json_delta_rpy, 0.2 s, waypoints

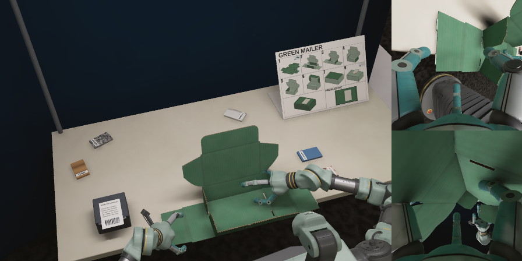R 562 -118 56, 53 69 -49, -81 58 -5, 95, tips 0 -57 146, 47 27 146, -49 28 146. L 483 222 62, 44 -50 -75, 43 -61 66, 111, tips 0 64 147, 55 -32 147, -55 -31 147. Base. Camera -369 395 1409, 67 -22 -70, -35 -94 -4

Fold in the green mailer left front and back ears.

{"right": {"position": {"x": -2.3, "y": -0.3, "z": -17.9}, "rotation": {"roll": -0.4, "pitch": 0.2, "yaw": -0.3}, "grip": 0.85, "thumb": {"thumb_x": 0.0, "thumb_y": 1.3, "thumb_z": 0.1}, "index": {"index_x": 40.2, "index_y": 10.1, "index_z": -10.1}, "middle": {"middle_x": -0.4, "middle_y": 0.1, "middle_z": 0.0}}, "left": {"position": {"x": -3.4, "y": 10.4, "z": -3.2}, "rotation": {"roll": 9.8, "pitch": -9.5, "yaw": -8.6}, "thumb": {"thumb_x": 0.0, "thumb_y": -0.3, "thumb_z": 0.0}, "index": {"index_x": -0.1, "index_y": 0.0, "index_z": 0.1}, "middle": {"middle_x": -0.3, "middle_y": -0.1, "middle_z": 0.0}}, "base": {"forward": 0.2, "left": 0.1, "turn_left": 0.0}}
